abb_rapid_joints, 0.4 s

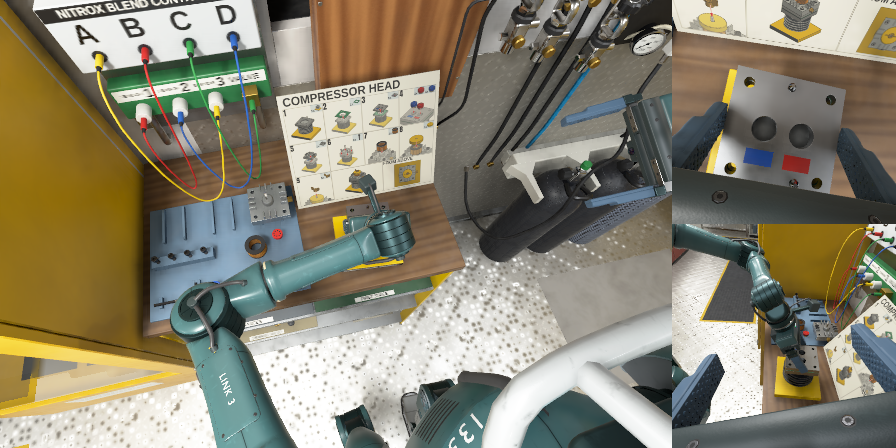R joints 28 64 4 110 -45 80 -63, 383 -243 395, 12 95 -29, 95 -2 31, 110. L joints 70 21 -83 106 -138 87 75, 488 11 117, 51 -7 -86, -14 -99 0, 94. Torso joints 483. Base. Camera 190 168 807, 41 -11 -91, -26 -97 0
T_ROB_R: MoveAbsJ [28.3,63.7,4.4,110.3,-44.7,80.4,-62.8], vmax, fine, tool0;
T_ROB_R: g_MoveTo 110.0;
T_ROB_L: MoveAbsJ [69.6,21.1,-83.0,106.5,-138.3,86.6,75.3], vmax, fine, tool0;
T_ROB_L: g_MoveTo 93.6;
Set_torso [483.1];
Set_base [0.0,0.0,0.0];

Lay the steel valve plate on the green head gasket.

T_ROB_L: MoveAbsJ [69.7,20.8,-83.0,106.0,-137.9,86.8,75.0], vmax, fine, tool0;
T_ROB_L: g_MoveTo 108.6;
Set_base [-0.2,0.0,0.0];
